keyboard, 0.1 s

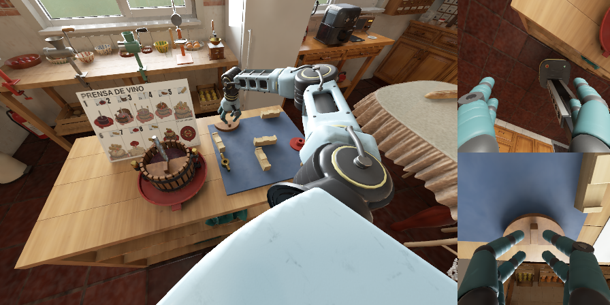R 3 506 617, -6 99 16, -94 0 -33, 26, tips 18 -21 131, 19 21 131, -19 21 131, -19 -21 131. L -412 239 -91, 0 100 0, 72 0 69, 112, tips 19 66 131, 19 -66 131, -19 -66 131, -19 66 131. Base. Head -44 52. Camera 584, 0 79 61, 100 0 0

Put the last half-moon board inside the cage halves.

R> f3 x1
